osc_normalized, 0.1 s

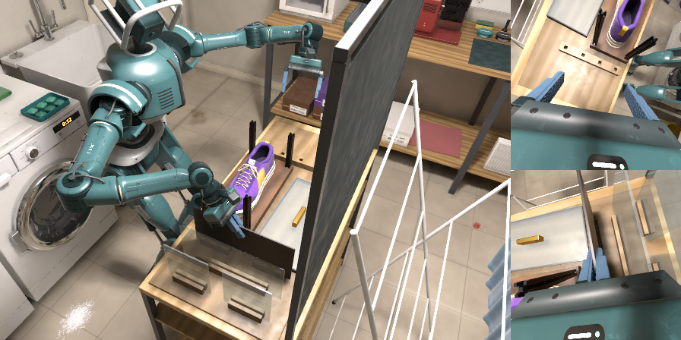R 499 -406 135, 57 -11 -81, -19 -98 0, 4. L 539 177 250, -1 -50 -86, -100 0 1, 110. Base. Camera 705 -1061 1028, -18 70 -69, 96 27 2

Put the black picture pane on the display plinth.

[0.003, 0.005, 0.109, 0.000, 0.000, 0.000, 0.99, 0.000, 0.000, 0.000, 0.000, 0.000, 0.000, -0.99, 0.000, 0.000, 0.000]
